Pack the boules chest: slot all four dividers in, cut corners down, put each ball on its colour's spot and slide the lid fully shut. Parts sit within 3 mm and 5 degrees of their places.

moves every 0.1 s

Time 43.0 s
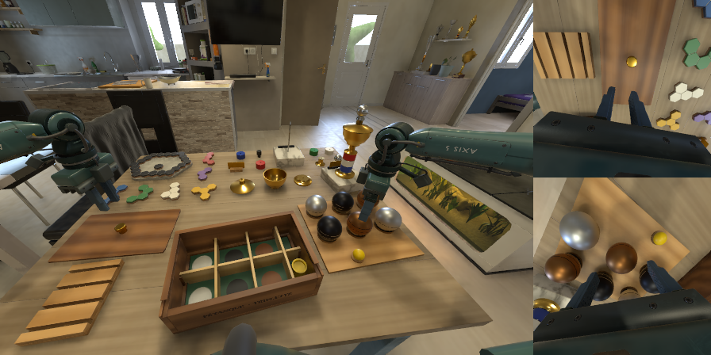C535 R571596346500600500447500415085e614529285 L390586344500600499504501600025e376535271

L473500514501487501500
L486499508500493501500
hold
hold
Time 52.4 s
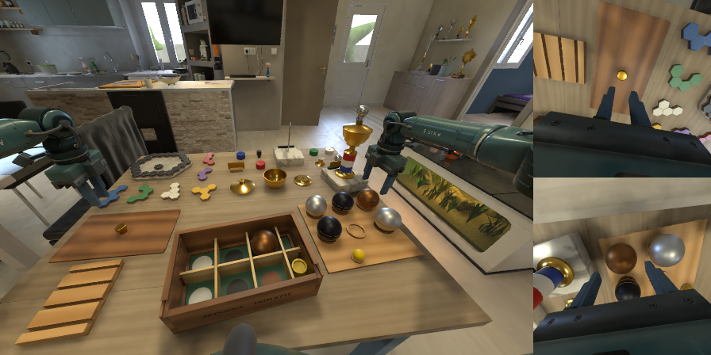C535 R591596374500600500522500402077e601534300 L383587348500600500491500600025e377535273

hold
hold
hold
R500509501500500500508
R501518502
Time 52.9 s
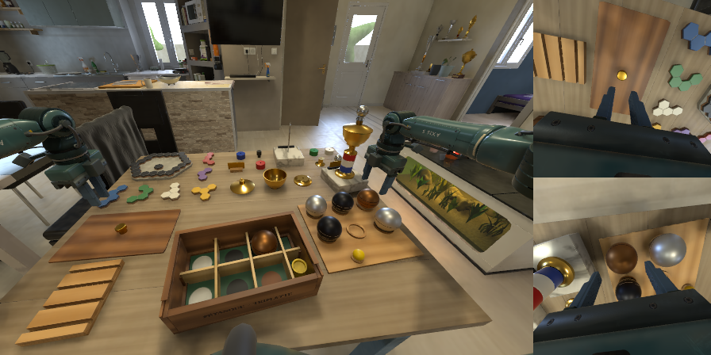C535 R591597374500600500522500402079e601534300 L383587348500600500491500600025e378535273

R501525501
R500526500500499500500
R500523500
R500517500500500500500
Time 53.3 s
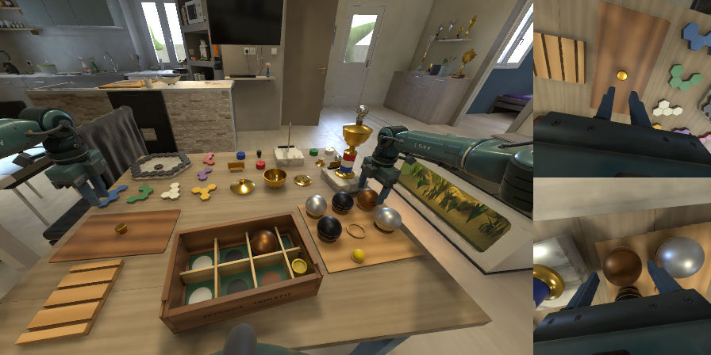C535 R591608374500600500522500403085e600539301 L383587348500600500491500600025e377535273

R500509500
hold
hold
hold
R500499500500500500477
